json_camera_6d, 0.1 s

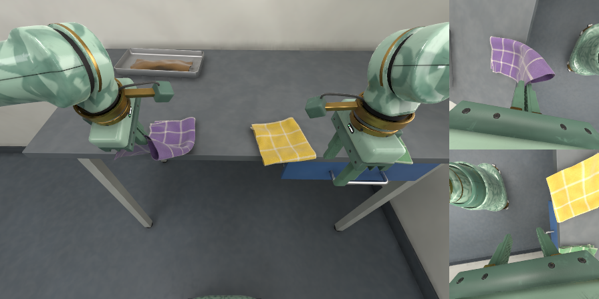R 215 33 392, -1 61 79, -1 -79 61, 50. L -172 -25 420, 0 32 95, 0 95 -32, 3. Base. Head 0 52. Camera 1324, 0 -62 -79
{"right": {"position": [0.215, 0.033, 0.392], "rotation": [-1.000, 0.003, -0.013, -0.010, -0.790, 0.613], "gripper": 0.050}, "left": {"position": [-0.172, -0.025, 0.420], "rotation": [1.000, -0.003, -0.004, 0.002, 0.946, -0.325], "gripper": 0.003}, "base": [0.000, 0.000, 0.000], "head": [-0.002, 0.908]}

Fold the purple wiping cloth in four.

{"right": {"position": [0.215, 0.033, 0.392], "rotation": [-1.000, 0.002, -0.013, -0.010, -0.790, 0.613], "gripper": 0.050}, "left": {"position": [-0.172, -0.025, 0.420], "rotation": [1.000, -0.003, -0.003, 0.002, 0.946, -0.325], "gripper": 0.000}, "base": [0.000, 0.000, 0.000], "head": [-0.001, 0.908]}
